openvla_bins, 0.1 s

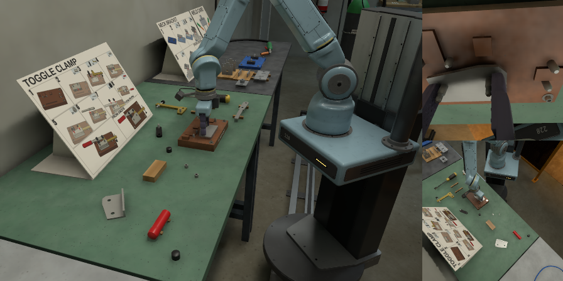R -16 -59 1063, 2 88 47, 13 -47 87, 58. Base. Camera 1363, 1 -87 -49

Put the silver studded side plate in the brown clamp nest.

128 129 129 128 128 128 171 128 128 128
